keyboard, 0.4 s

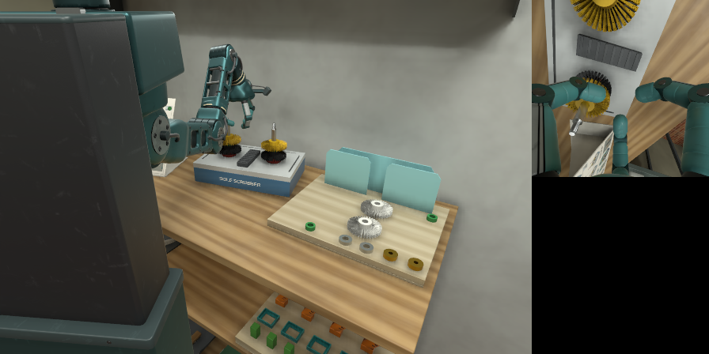R -86 351 1071, 0 100 1, -55 1 -84, 39, tips 0 -27 136, 24 14 136, -24 14 136. Base. Camera 1366, 0 45 89, 100 0 0

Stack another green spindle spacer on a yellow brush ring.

> d48 f35 s70 e9 x1
